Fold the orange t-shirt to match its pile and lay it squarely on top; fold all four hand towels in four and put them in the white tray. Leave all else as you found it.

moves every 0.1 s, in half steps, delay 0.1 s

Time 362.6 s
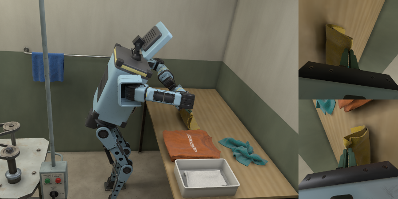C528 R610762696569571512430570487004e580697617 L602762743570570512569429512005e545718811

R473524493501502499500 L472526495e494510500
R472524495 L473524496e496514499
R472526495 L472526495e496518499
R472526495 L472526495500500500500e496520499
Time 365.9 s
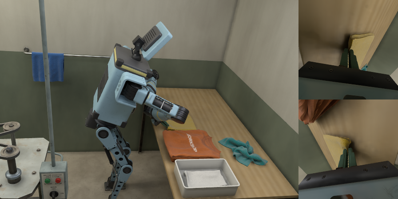C528 R572793689573567513434574488004e576727626 L564793737573567512566426511005e536743805

R500498500500500500508 L500498500500500497507
L500498500500500500500
hold
L500500500
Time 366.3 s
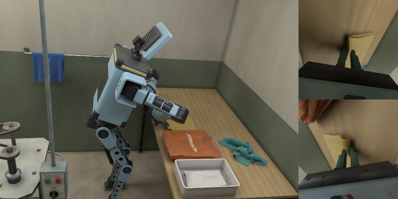C528 R572793689573567513434574488012e576727626 L564793737573567512566426511015e536743805

hold
hold
hold
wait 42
R500500500500500500508 L500500500500500500508
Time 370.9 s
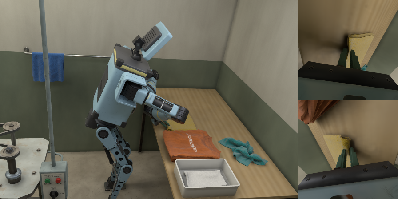C528 R572793689573567513434574488012e576727626 L564793737573567512566426511012e536743805

R500498500 L500498500
R500496500500500500504 L500496500500500500507
R500494500 L500494500
R496496499 L497496500500498503500
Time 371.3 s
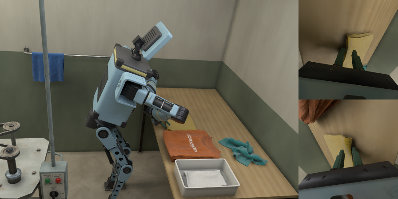C528 R572792689573567513434574488024e576726626 L564792737573567512566426511024e536743805

R490496499499500504500 L490496499499500504500
R484496496499500507500 L484496496499500507500
R482494496499500510500 L480494498499500510500
R479492496497500514500 L479492496497500514503
